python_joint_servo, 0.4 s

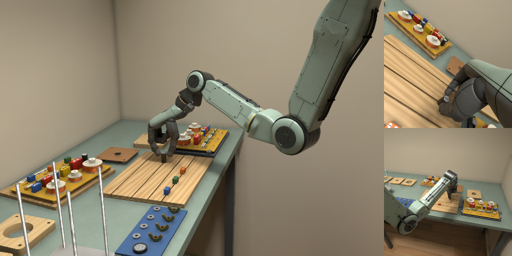R joints 20 12 99 17 -79 -26, 623 -117 52, -1 0 -100, 99 14 -1, 10, tips 19 36 149, 21 77 150, 8 53 90, -13 48 79. Torso joints 669. Camera 57 906 503, 39 -87 -30, -91 -41 -1
arm.servo_j([0.348, 0.208, 1.734, 0.293, -1.371, -0.460])
arm.gripper.move(0.010)
arm.move_thumb(0.019, 0.036, 0.149)
arm.move_index(0.021, 0.077, 0.150)
arm.move_middle(0.008, 0.053, 0.090)
arm.move_ring(-0.013, 0.048, 0.079)
torso.move(0.669)

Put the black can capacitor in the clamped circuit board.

arm.servo_j([0.348, 0.206, 1.728, 0.294, -1.361, -0.463])
arm.gripper.move(0.007)
arm.move_thumb(0.019, 0.039, 0.149)
arm.move_index(0.021, 0.073, 0.150)
